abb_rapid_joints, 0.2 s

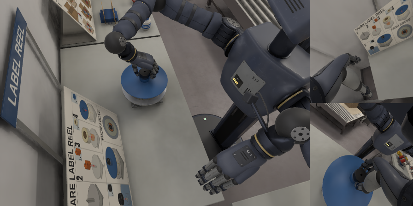R joints 110 45 -104 87 135 -112 -120, 448 -249 154, 0 0 -100, -98 22 0, 42, tips 15 20 125, 21 78 125, 4 76 126, -13 72 122, -28 74 109. L joints 122 60 -83 120 89 -93 59, 456 231 284, 0 0 -100, -100 0 0, 96, tips 15 12 123, 21 -106 124, 4 -106 125, -13 -107 122, -28 -104 102. Torso joints 640. Base. Camera 702 268 833, -28 -45 -85, -89 45 6
T_ROB_R: MoveAbsJ [110.0,44.8,-104.5,86.9,135.2,-111.8,-120.4], vmax, fine, tool0;
T_ROB_R: g_MoveTo 42.1;
T_ROB_R: Set_thumb [14.8,20.1,124.6];
T_ROB_R: Set_index [21.0,78.4,125.4];
T_ROB_R: Set_middle [4.2,76.0,125.8];
T_ROB_R: Set_ring [-12.8,72.2,121.7];
T_ROB_R: Set_little [-27.9,73.9,109.2];
T_ROB_L: MoveAbsJ [122.2,60.2,-83.2,119.5,89.2,-93.4,59.3], vmax, fine, tool0;
T_ROB_L: g_MoveTo 96.0;
T_ROB_L: Set_thumb [15.0,12.0,123.1];
T_ROB_L: Set_index [21.1,-105.6,124.2];
T_ROB_L: Set_middle [4.0,-106.2,125.3];
T_ROB_L: Set_ring [-12.6,-106.9,121.5];
T_ROB_L: Set_little [-28.2,-104.4,102.2];
Set_torso [639.6];
Set_base [0.0,0.0,0.0];

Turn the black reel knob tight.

T_ROB_R: MoveAbsJ [110.5,51.8,-104.2,89.7,138.6,-100.9,-100.8], vmax, fine, tool0;
T_ROB_R: g_MoveTo 23.8;
T_ROB_R: Set_thumb [18.3,51.8,114.5];
T_ROB_R: Set_index [20.0,60.8,122.3];
T_ROB_R: Set_middle [4.1,65.8,122.7];
T_ROB_R: Set_ring [-12.8,71.9,121.7];
T_ROB_R: Set_little [-27.8,73.6,109.2];
T_ROB_L: MoveAbsJ [122.3,60.1,-83.2,119.6,89.3,-93.5,59.4], vmax, fine, tool0;
Set_base [0.2,0.0,0.0];
